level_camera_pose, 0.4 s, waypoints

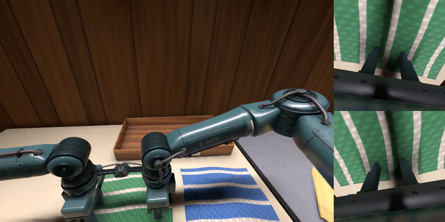R -26 416 212, -1 100 0, -10 0 100, 39. L -192 416 196, 0 100 0, 10 0 -99, 40. Base. Camera 1210, 0 47 88, 100 0 0
R494604303499600500490500600039 L452604299500600500510500401040 B500500500

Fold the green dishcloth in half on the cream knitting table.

R494605303500600499491501600018 L452605299500600500510500401021
